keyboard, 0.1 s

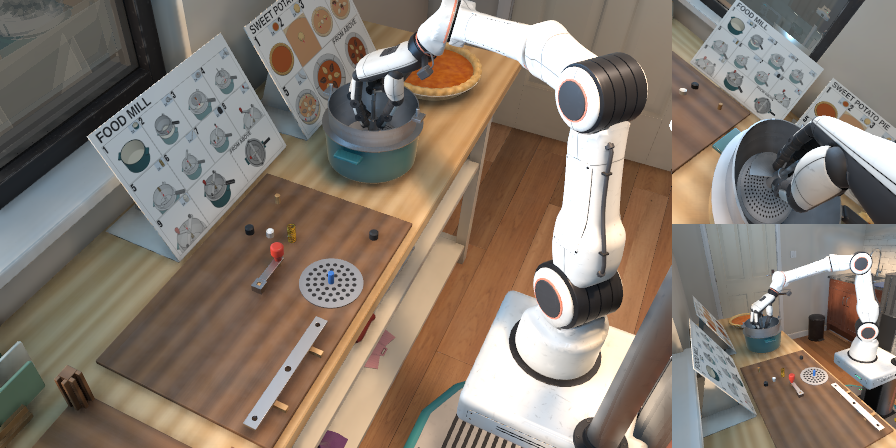R 77 881 1228, -5 100 0, -92 -5 39, 11, tips 21 51 176, 34 83 178, 8 84 178, -14 61 80, -31 59 73. Camera 999, -1 70 71, 100 1 0

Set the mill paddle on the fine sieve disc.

> f1 x11
